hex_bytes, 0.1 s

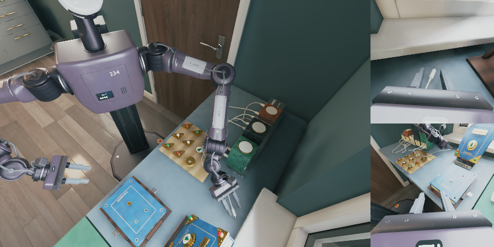R -375 668 254, 81 58 12, 15 0 -99, 40. L 204 803 163, 44 57 -69, -84 0 -54, 40. Base. Camera 835, 0 80 60, 100 0 0

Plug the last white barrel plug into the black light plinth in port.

800800800800800800A3B7D380382D800800800A26800800800
